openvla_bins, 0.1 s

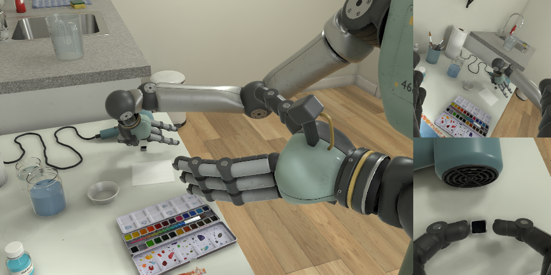R -192 13 1168, 10 40 91, 99 -15 -4, 22, tips 0 -22 129, 23 100 131, 0 18 130, -23 100 131. L 30 -4 459, -73 -28 62, 61 -68 42, 126, tips 0 76 145, 23 -74 147, 0 -74 147, -23 -74 147. Camera 630, 0 -86 -51

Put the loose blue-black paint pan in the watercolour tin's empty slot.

129 130 128 128 129 128 47 128 128 128 128 129 128 128 128 128 128 128 128 128 128 128 128 128 128 255 128 128 128 128 128 128 128 128 128 128 128 128
